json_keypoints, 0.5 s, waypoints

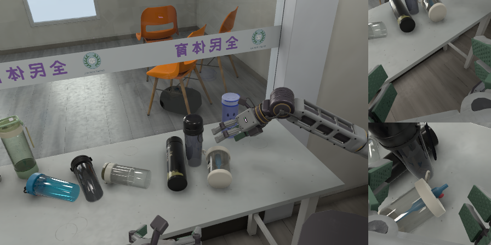R 541 -412 134, 73 10 -67, -28 -86 -43, 104. L 483 53 176, 17 -83 -54, -95 -29 14, 112. Camera 234 406 751, 42 -73 -54, -88 -47 -4
{"right": {"points": [453.7, -423.7, 214.6, 559.0, -358.9, 160.1, 524.0, -465.3, 107.1]}, "left": {"points": [462.5, 152.6, 239.8, 420.9, 34.3, 184.7, 545.9, 72.5, 166.3]}}

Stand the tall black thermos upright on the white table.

{"right": {"points": [559.3, -314.7, 243.5, 636.7, -241.6, 160.4, 562.0, -326.0, 109.0]}, "left": {"points": [462.5, 152.7, 239.6, 420.9, 34.4, 184.7, 545.9, 72.6, 166.3]}}
